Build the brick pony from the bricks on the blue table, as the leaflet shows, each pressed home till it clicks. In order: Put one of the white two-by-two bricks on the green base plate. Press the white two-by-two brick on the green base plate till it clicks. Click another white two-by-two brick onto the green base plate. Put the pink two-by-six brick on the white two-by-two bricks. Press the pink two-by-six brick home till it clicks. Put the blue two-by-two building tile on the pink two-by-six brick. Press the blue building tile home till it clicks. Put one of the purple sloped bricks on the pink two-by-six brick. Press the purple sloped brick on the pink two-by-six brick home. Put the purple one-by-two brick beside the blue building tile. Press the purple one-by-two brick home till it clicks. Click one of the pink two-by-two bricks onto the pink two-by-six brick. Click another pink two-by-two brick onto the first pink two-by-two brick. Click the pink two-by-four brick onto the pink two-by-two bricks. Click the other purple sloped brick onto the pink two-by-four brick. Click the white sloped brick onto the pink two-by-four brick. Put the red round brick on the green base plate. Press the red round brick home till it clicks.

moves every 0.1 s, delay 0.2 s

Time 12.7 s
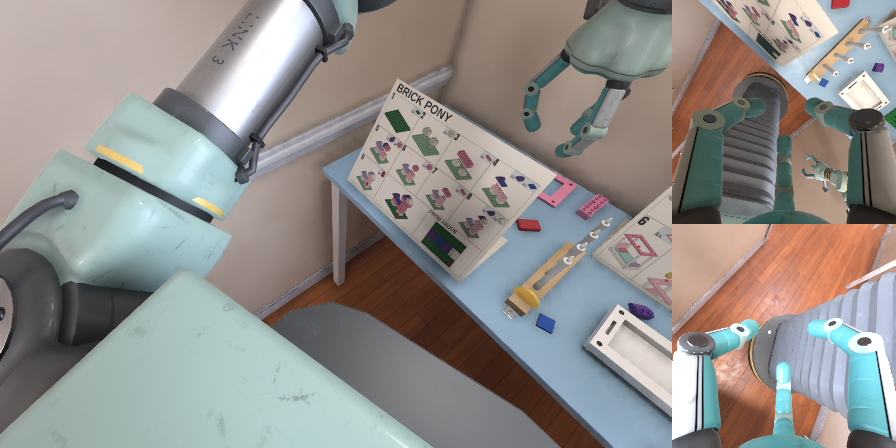C554 R581656192444568453428489569059t500462647i533518647m467518647e618580159 L572569338500600500594500533049t500534647i528484647m472484647e502518337 E534554

R473589493498501497500
R468588490500501496500
R462585487501501495500
R457581485501501494500
R453576483502501493500
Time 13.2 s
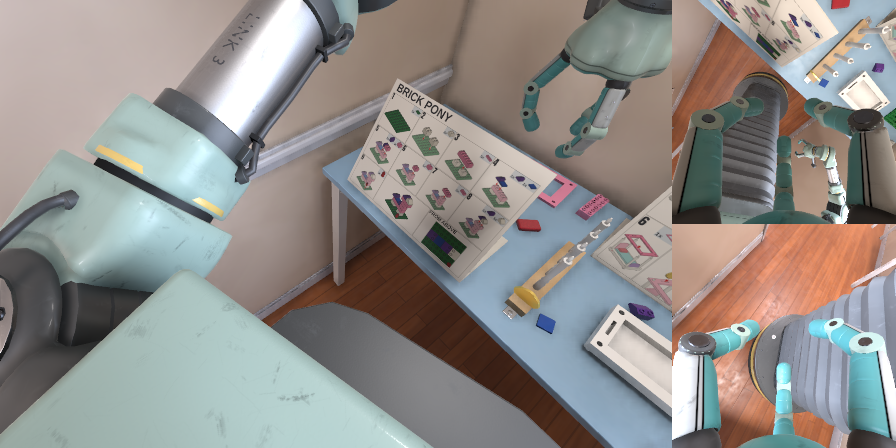C554 R572691189443566451430492571060t500462647i533519647m467519647e606606165 L572569338500600500594500533050t500533647i528484647m471484647e502518337 E534554

R451572483503501493500
R451568483504501492500
R452565483504501492500
R454562484504501491500e451530512
R457559486504501491500e453527516
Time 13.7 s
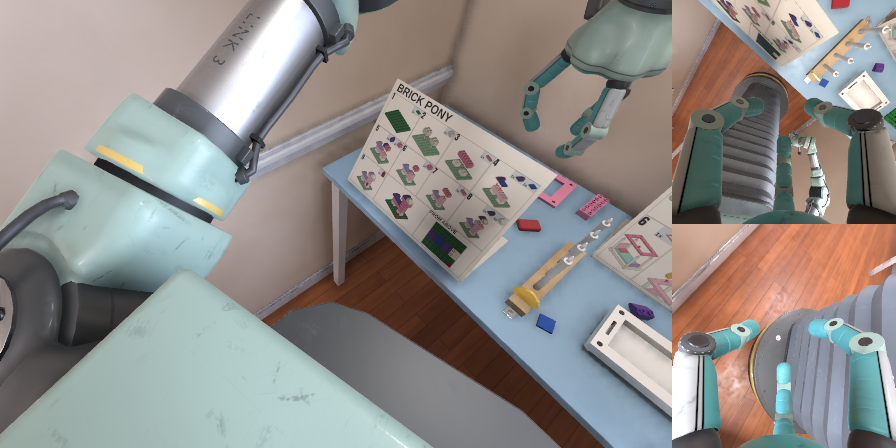C554 R555722184447571453430495572060t500462647i533519647m467519647e587624169 L572569338500600500594500533050t500533647i528484647m471484647e502518337 E534554

R460557487505501491500
R463554489505501492500
R466550490505501492500e455522530
R469546491504501492500e456521537
R473540492504500493500
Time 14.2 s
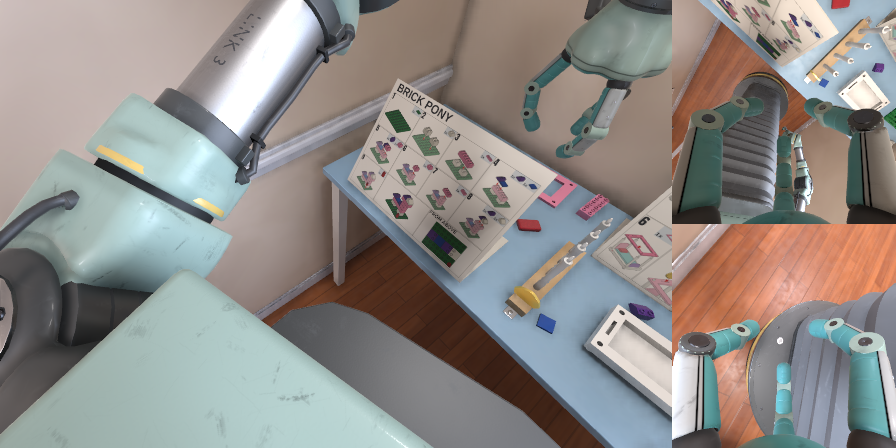C554 R540746178454578458431499573060t500462647i533519647m467519647e568635175 L573569338500600500594500533050t500533647i528484647m471484647e502518336 E534554

R480528494503500495500
hold
hold
R499501498500500499500
R499500499
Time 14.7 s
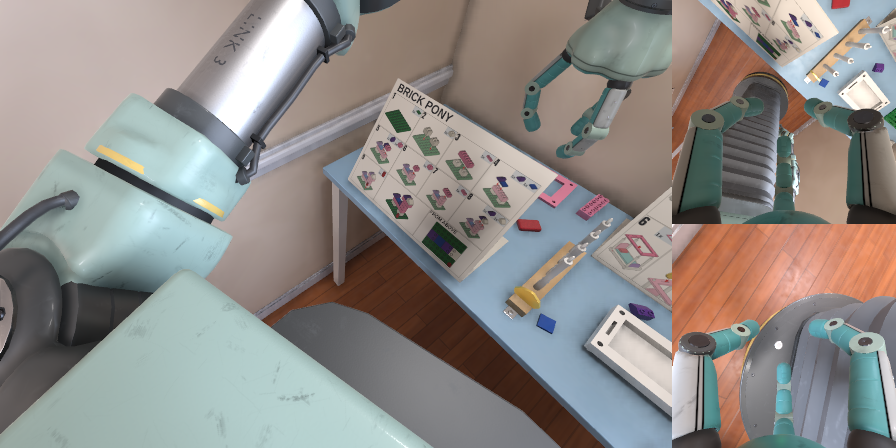C554 R530760176460583462432500573060t500462647i533519647m467519647e554642188 L573569338500600500594500533050t500533647i528484647m471484647e503518336 E534554

hold
hold
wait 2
L498498499
R499498500 L497498499
hold
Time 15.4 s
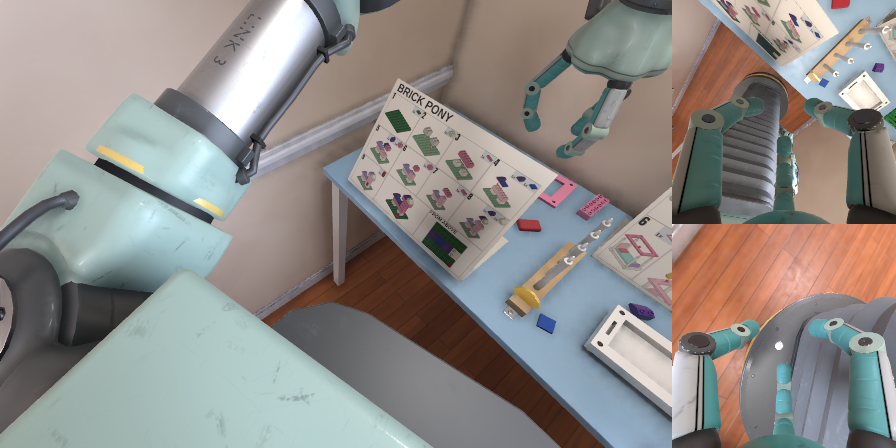C554 R530761175460584462432501573060t500462647i533519647m467519647e553642189 L573569338500600500594500533050t500533647i528484647m471484647e503518336 E534554

L497498499
hold
hold
hold
B502498496
B505494487
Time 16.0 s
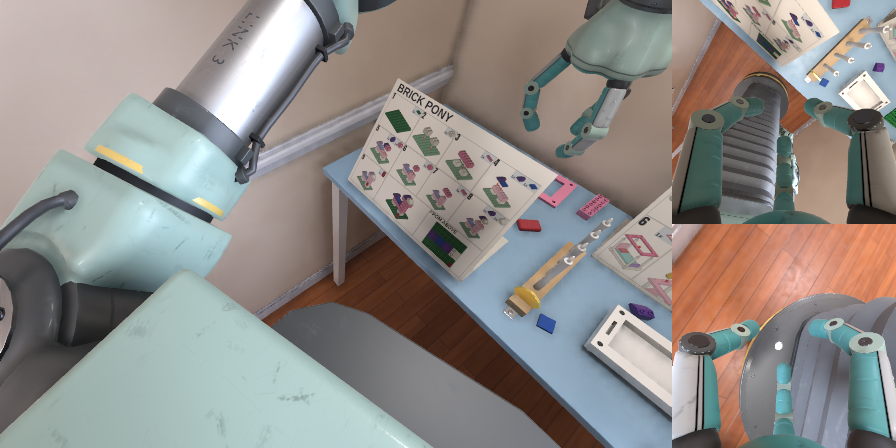C554 R530761175460584462432501573060t500462647i533519647m467519647e553642188 L572569338500600500594500533050t500533647i528484647m471484647e502518336 E534554

B509489476
B513485466
B517480456
B521476447
B524472439
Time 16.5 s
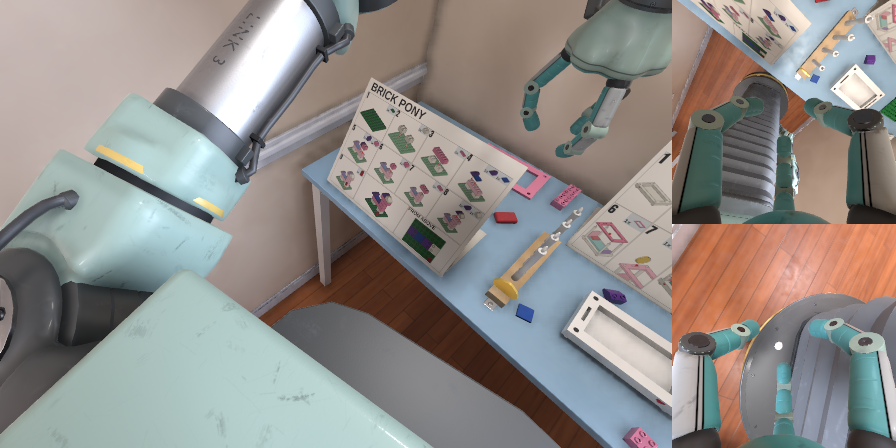C554 R531760176460584462432501573060t500462647i533519647m467519647e554642189 L573569338500600500594500533050t500533647i528484647m471484647e501518336 E534554

B526469432
B528466426
B529463421
B530461417
B531460415
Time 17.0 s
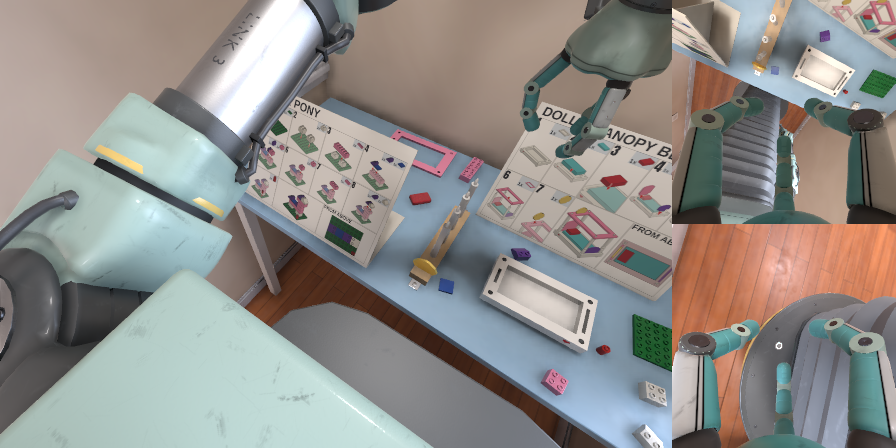C554 R530760175460584462432501573060t500462647i533519647m467519647e552642189 L572569337500600500594500533050t500533647i528484647m471484647e497518336 E534554

B532460415
B532461415
B531462417
B530463420
B528465425
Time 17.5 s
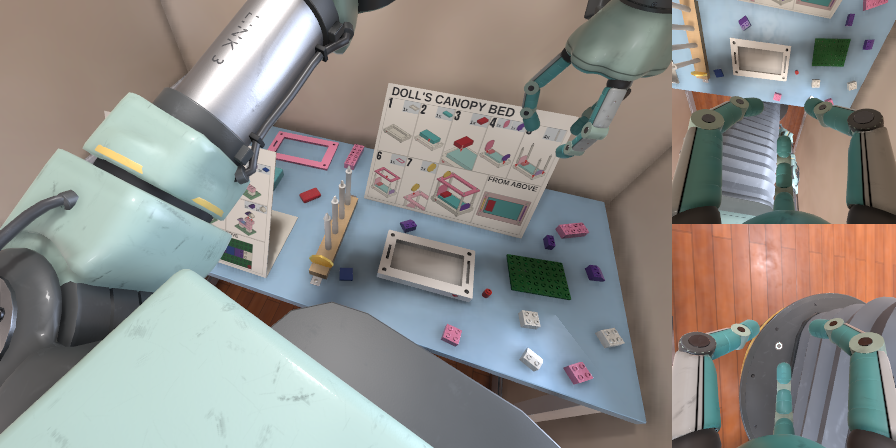C554 R530761175460583462432501573060t500462647i533519647m467519647e551642189 L572569337500600500594501533050t500533647i528484647m471484647e496518336 E534554

B526468431
B523471438
B521475446
B517479455
L496498500500500499500 B514484464
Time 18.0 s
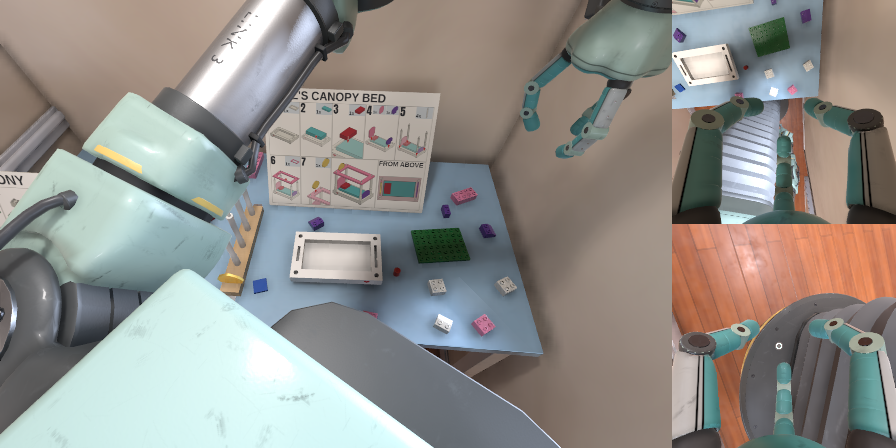C554 R529761175460583462432501573060t500462647i533519647m467519647e551642189 L572569337499600500594501533050t500533647i528484647m471484647e497518336 E534554

B510489474
B506494485
hold
hold
hold
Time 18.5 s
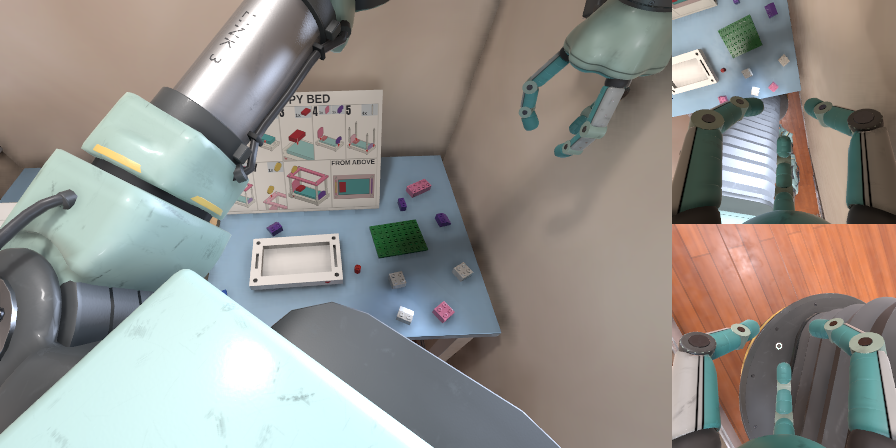C554 R529761175460583462432501573060t500462647i533519647m467519647e552642188 L571569338500600500594500533050t500533647i528484647m471484647e500518337 E534554

hold
hold
hold
hold
hold
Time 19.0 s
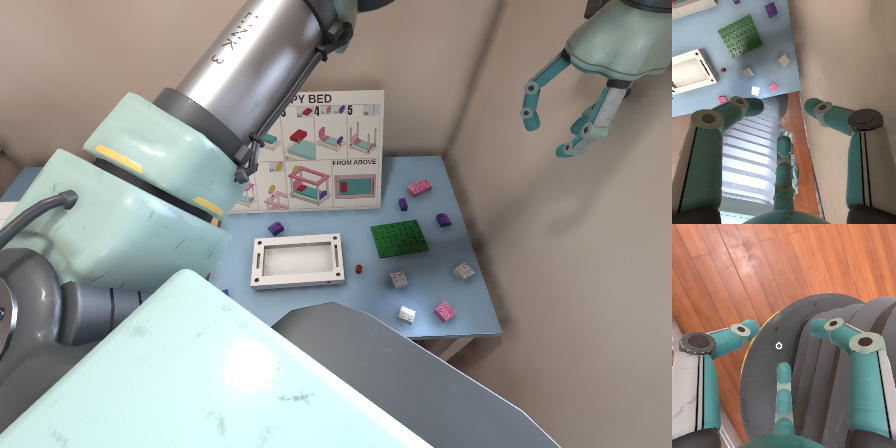C554 R530761175460584462432501573060t500462647i533519647m467519647e553642188 L572569338500600500594500533050t500533647i528484647m471484647e502518337 E534554

R499499499
hold
hold
hold
L499515499500499500500
L499532499500497500500
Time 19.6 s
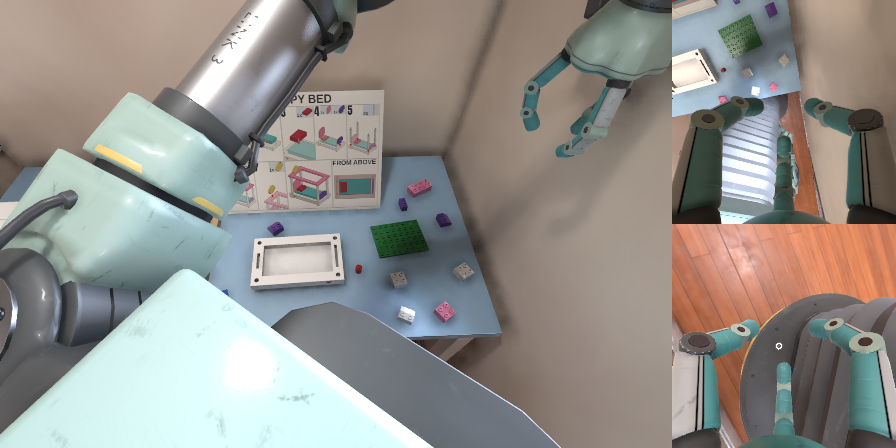C554 R530761175460584462432501573060t500462647i533519647m467519647e553642188 L572569338500600500594500533050t500533647i528484647m471484647e502518337 E534554

L499554500500496500500
L499568500500495500500
L499577500500495500500
L499581499500495500500
L499581499500495500500
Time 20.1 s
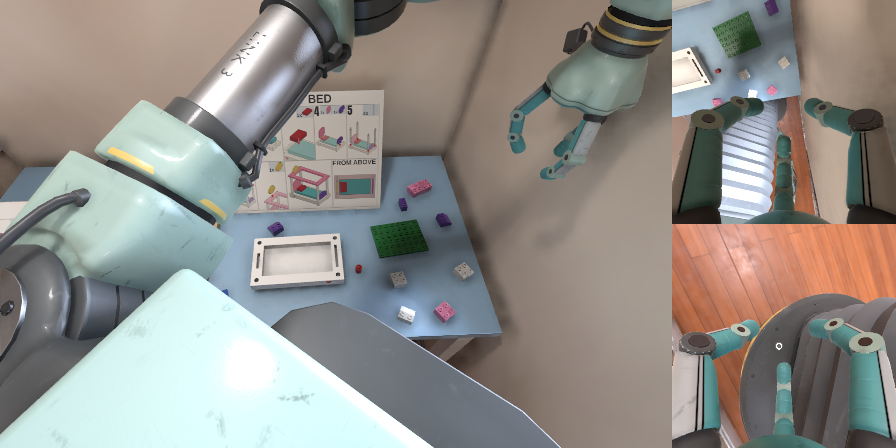C554 R530761175460584462432501573060t500462647i533519647m467519647e553642188 L573582338500600500593500537050t500533647i528484647m471484647e502526340 E534554

L499581499500495500500
L499581499500495500500
L499581499500495499500
L498581499501495499500
L498580499501495499500e503558494
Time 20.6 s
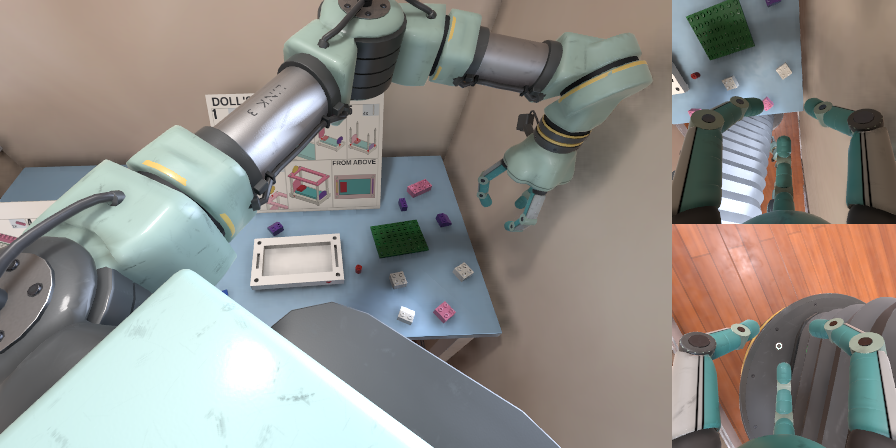C554 R530761175460584462432501573060t500462647i533519647m467519647e553642188 L573613338499600500590501543050t500533647i528484647m471484647e503546344 E534554

L498576499501495500500e504556490
L498569499500495500500
L499557499500496500500
L498544499
L498527499
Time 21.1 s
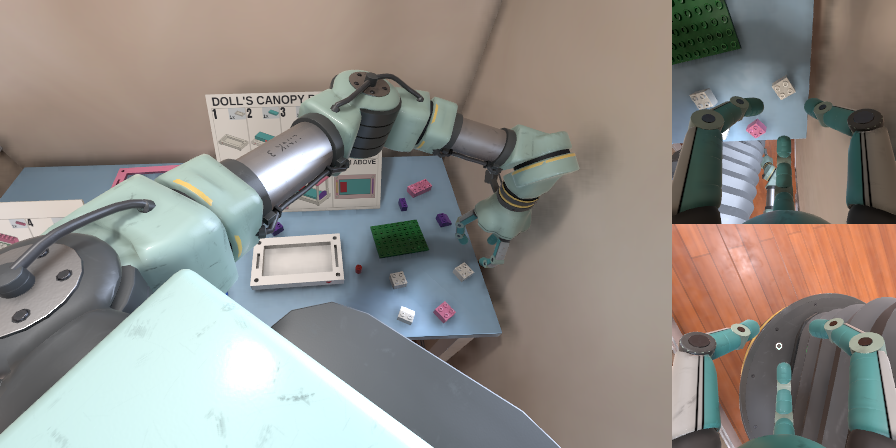C554 R530761175460584462432501573060t500462647i533519647m467519647e553642188 L573644338499600500587501549050t500533647i528483647m471484647e505567341 E534554

L498513499501499499500
L499504500
hold
hold
hold
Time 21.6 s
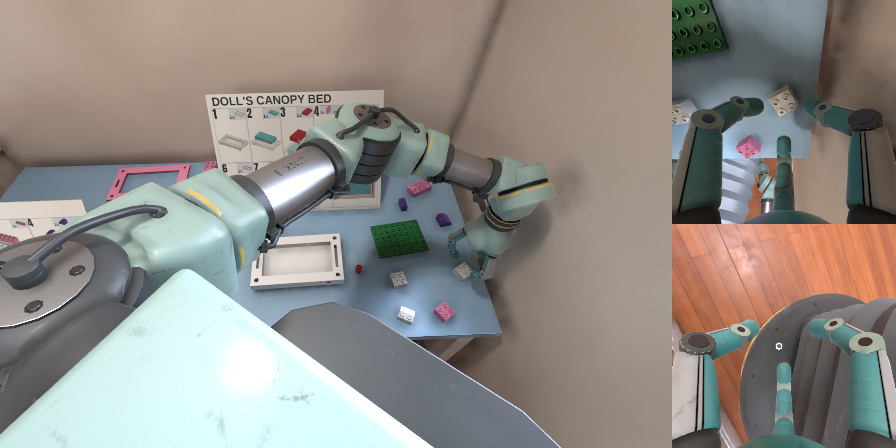C554 R530761175460584462432501573060t500462647i533519647m467519647e553642188 L572656337500600500586500551050t500533647i528484647m471484647e505575339 E534554

hold
hold
L499498499
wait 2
L499506497
L498515496499500500500
L498523495
L498524497
L498522498
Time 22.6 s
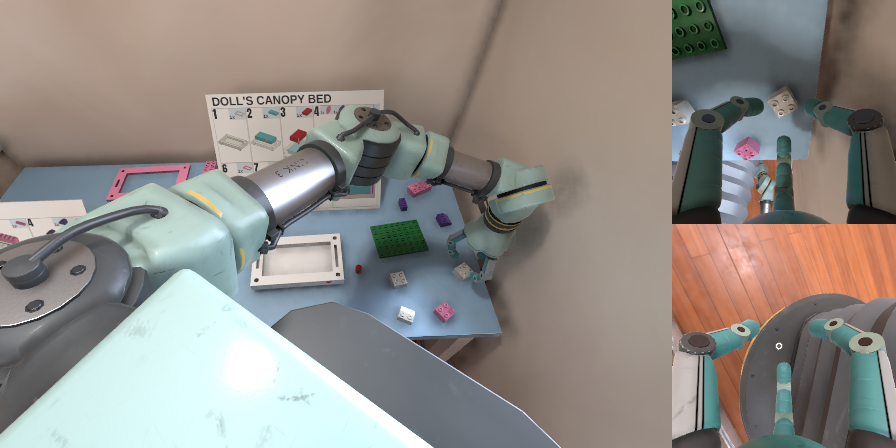C554 R530761175460584462432501573060t500462647i533519647m467519647e553642188 L573657337500600500586500551050t500533647i528484647m471484647e506576338 E534554

L498518499
L498511499
hold
hold
Lt500496500i496503500m504502500
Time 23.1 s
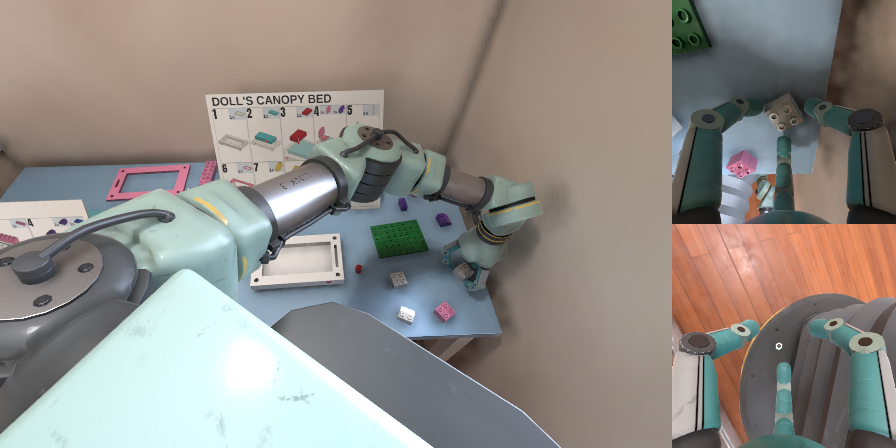C554 R530761175460584462432501573060t500462647i533519647m467519647e553642188 L572666336500600499586501551050t500533647i528484647m471484647e506582336 E534554

Lt500491500i493504500m507504500
Lt500496499i494503498m505503498
Lt500498500i497502500m503502500
Lt500495500i496502500m504502500
Lt500496501i501499501m499499501
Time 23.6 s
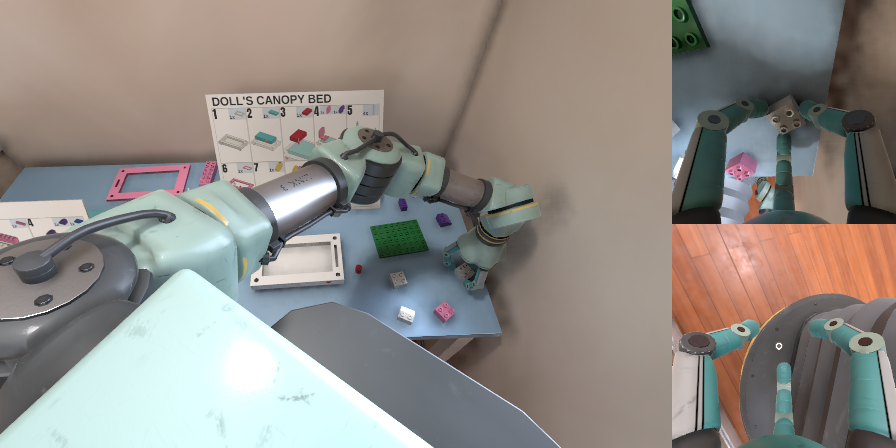C554 R530761175460584462432501573060t500462647i533519647m467519647e553642188 L572666336500600500586500551038t500527646i523487647m476486646e506582335 E534554

Lt500501500i499500500m501500500
Lt500498499i494504498m505503498
Lt500496498i492505497m508505497
Lt500495498
Lt500495498i492504497m508504497
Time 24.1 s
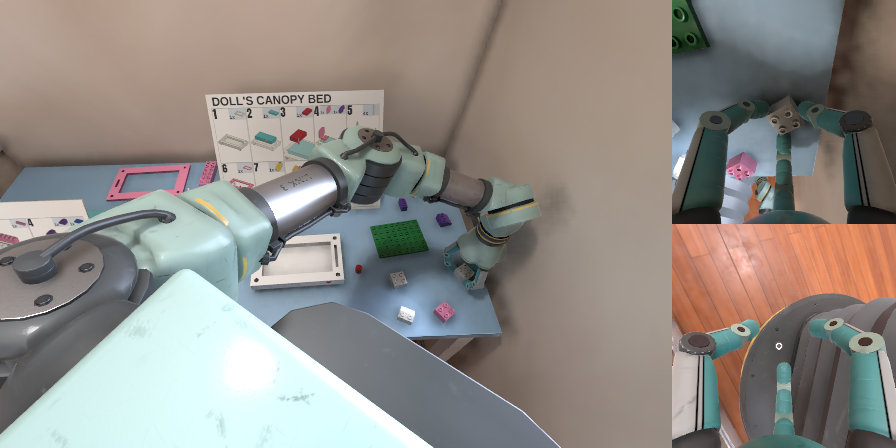C554 R530761175460584462432501573060t500462647i533519647m467519647e553642188 L572666336500600500586500551036t500525647i522487647m477487647e506582335 E534554

hold
hold
L499487500
L497477502500501500500i492503497
L488469512500506500500
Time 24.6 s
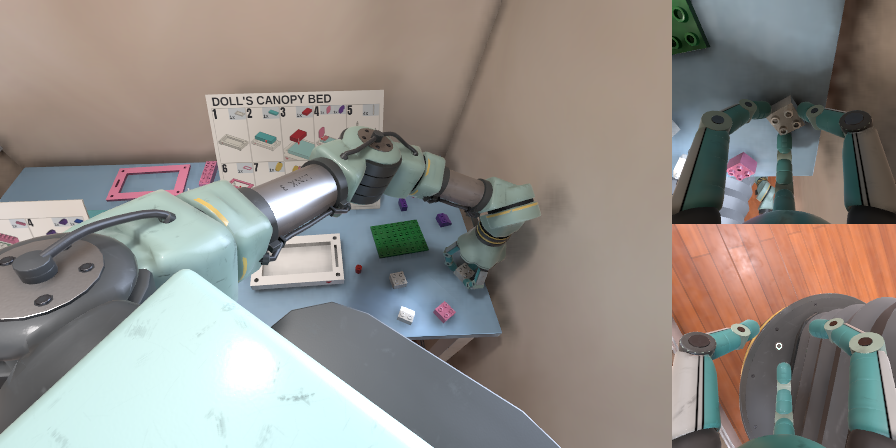C554 R530761175460584462432501573060t500462647i533519647m467519647e553642188 L572666336500600499586500551033t500524646i522488647m478488646e506582335 E534554

L475470524500511500500
L462477537500515500500
L454485545500518500500
L451493548500519500500
L451497549500519500500
